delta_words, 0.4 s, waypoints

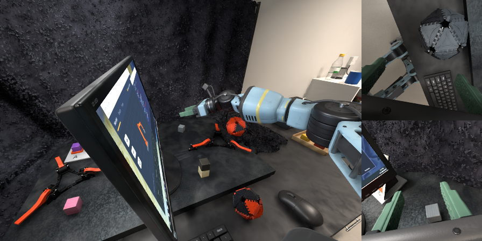R 21 289 608, -85 40 35, 40 5 91, 58. L -257 254 -13, 8 100 -3, 16 2 99, 110. Base. Head -31 29. Camera 1187, 0 48 87, 100 0 0

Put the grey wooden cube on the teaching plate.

R left 3 down 35 away 10 tipnear 5 ccw 3 tipright 19 L right 0 B500500500
